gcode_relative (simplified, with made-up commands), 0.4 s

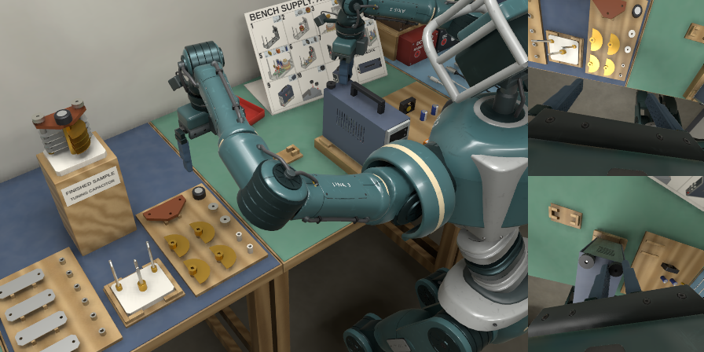R 489 -24 194, 1 1 -100, 51 -86 0, 23. L 344 446 273, 0 0 -100, 0 -100 0, 110. Base. Camera -458 839 1001, 63 -40 -67, -57 -82 -4

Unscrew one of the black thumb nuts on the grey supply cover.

T1 G91 G1 X0.0 Y0.0 Z0.0 A0.0 B0.0 C0.0 S37.0
